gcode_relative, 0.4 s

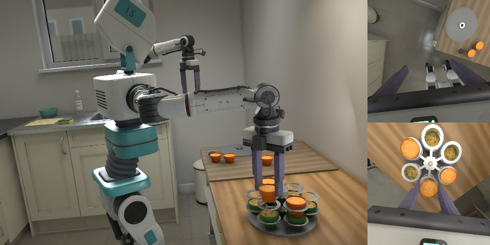R 194 -719 987, 0 0 -100, 23 -97 0, 53. L 428 103 1166, 0 0 -100, 0 -100 0, 128. Base. Camera -367 -1338 1373, 44 87 -22, 88 -47 -8

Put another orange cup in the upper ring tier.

T1 G91 G1 X-0.1 Y0.5 Z-16.9 A0.0 B0.0 C0.0 S49.2
